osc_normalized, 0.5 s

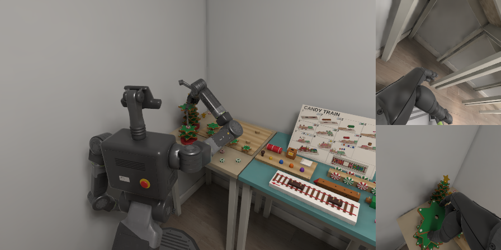R 537 -41 1116, -5 41 -91, 99 14 0, 46, tips 15 5 125, 14 87 125, 7 45 63, -10 42 56, -22 42 51. L 180 0 493, -18 -96 -22, -94 10 33, 96, tips 15 12 123, 21 -106 124, 4 -106 125, -13 -107 122, -28 -104 102. Base. Camera -620 -468 1670, 82 31 -49, 32 -95 -6

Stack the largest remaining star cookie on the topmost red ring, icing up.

[0.006, 0.014, -0.101, -0.097, -0.003, -0.003, 0.35, -0.008, -0.001, -0.007, 0.000, 0.000, 0.000, 0.000, 0.000, 0.000, -0.003, 0.007, -0.003, 0.000, 0.000, 0.000, 0.000, 0.000, 0.000, 0.000, 0.000, 0.000, -1.00, 0.000, 0.000, 0.000, 0.000, 0.000, 0.000, 0.000, 0.000, 0.000, 0.000, 0.000, 0.000, 0.000, 0.000, 0.000, 0.000, 0.000, 0.000]
